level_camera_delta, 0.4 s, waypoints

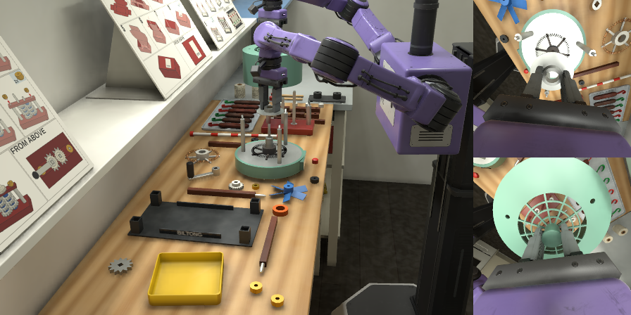R 116 385 1824, 0 100 0, -75 0 67, 35. L 86 501 1480, 0 100 0, -75 0 67, 37. Base. Camera 704, -1 41 91, 100 3 0

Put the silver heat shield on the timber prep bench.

R501499500500500500490 L594502563500488499463 B500500500
